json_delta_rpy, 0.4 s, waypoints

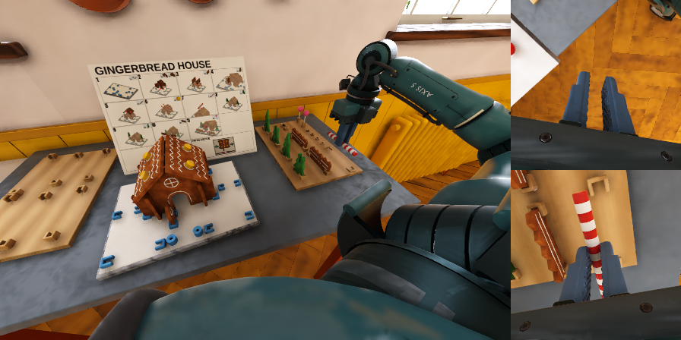R 326 -492 86, 0 0 -100, -23 -97 0, 12. L 348 390 292, 0 1 -100, -94 -35 0, 15. Base. Head -32 43. Camera 99 -44 365, 62 -39 -68, -53 -85 0

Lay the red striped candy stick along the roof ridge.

{"right": {"position": {"x": 42.0, "y": 151.3, "z": 46.3}, "rotation": {"roll": 0.0, "pitch": 0.5, "yaw": 0.5}, "grip": 0.09}, "left": {"position": {"x": 0.1, "y": 0.1, "z": -0.1}}, "base": {"forward": 0.0, "left": 0.1, "turn_left": 0.0}}
